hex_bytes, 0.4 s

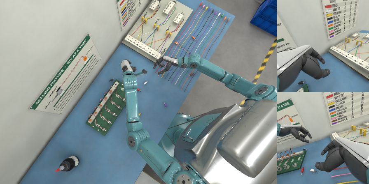R 116 1025 351, -68 52 -51, -56 7 82, 18, tips 15 24 124, 15 70 125, 6 44 74. L -39 1002 370, 32 88 35, 67 5 -74, 13, tips 15 -27 124, 16 -67 125, 6 -44 74. Base. Camera 1139, 0 98 20, 100 0 0

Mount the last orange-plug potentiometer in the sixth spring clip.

64B7446458185CD781CE18008008008008008008008008008018FA7C67887CF8C1DB8800800800800800800800800800800800800
